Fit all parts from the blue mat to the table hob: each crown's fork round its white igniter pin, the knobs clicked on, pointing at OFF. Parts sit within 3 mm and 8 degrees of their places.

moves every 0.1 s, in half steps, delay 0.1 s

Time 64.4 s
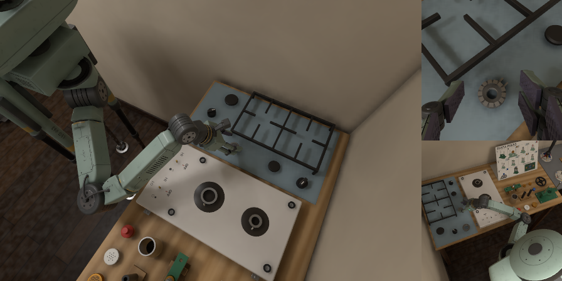C562 R512691347561576521532500405063e403685296

hold
Re493474492
Re484450485
Re481440483
Re482438485
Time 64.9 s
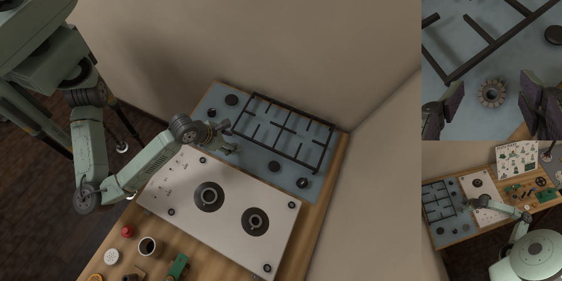C562 R512691347561577521532500405063e402680294

hold
hold
hold
R505514502
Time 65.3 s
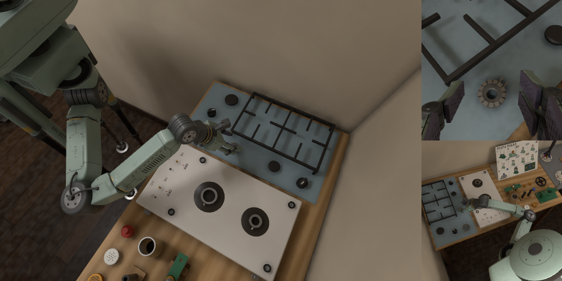C562 R512691347561577521532500405063e399672292

R510528505
R512538504
R508540504
R503534501
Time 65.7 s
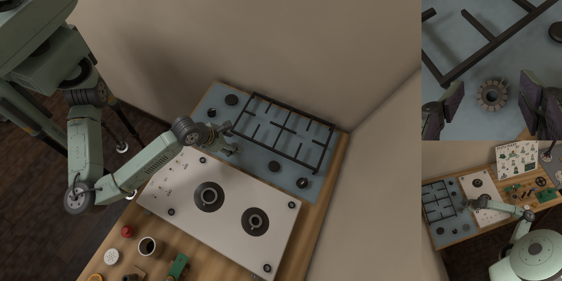C562 R513696347561577521532500405063e400675293

R500524500
R500512500
hold
hold
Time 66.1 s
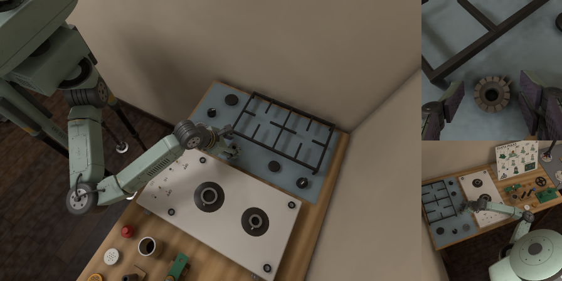C562 R514701348561576521532500405063e400678293

R500500500500500500474
hold
hold
hold
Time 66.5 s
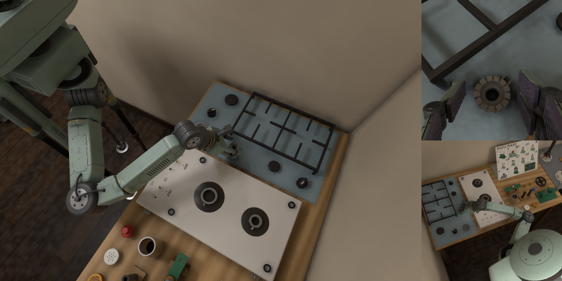C562 R514702348561576521532500405057e399678293

hold
hold
hold
R500500500500500500493
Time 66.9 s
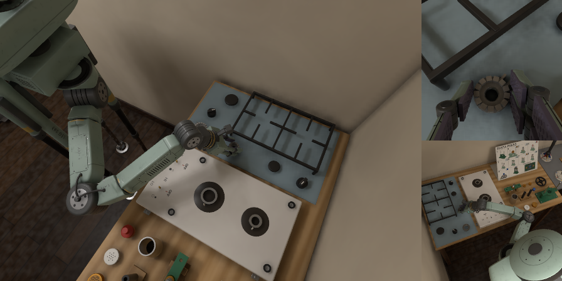C562 R514702348561576521532500405042e399678293

R500500500500500500504
hold
hold
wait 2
R499480498500502500500
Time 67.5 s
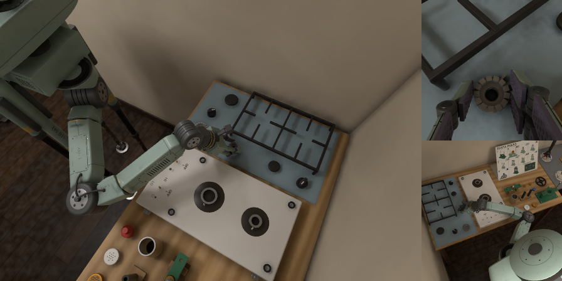C562 R514702348561576521532500405042e399678293

R501460496500506500500
R502446489498516501500
R505442479498528501500
R508448469500534500500
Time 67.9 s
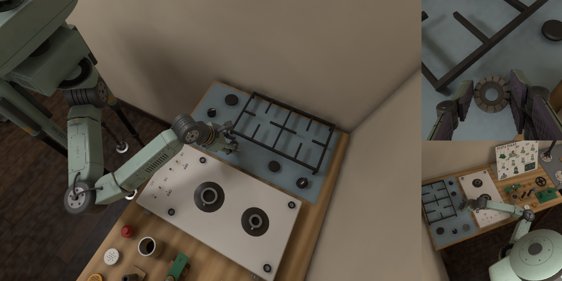C562 R514693346562577515524500403042e401673293

R508458459502538499500
R509472450500538500500
R512482445499538498500
R514490444499538498500
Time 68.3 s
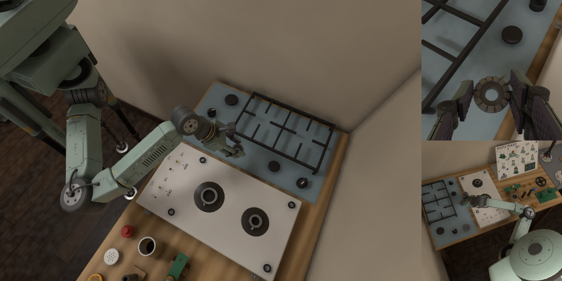C562 R516685337564577498497500400042e403665292

R513496442500540500500
R511498443498538501500
R511500443498538501500
R511500443500538500500
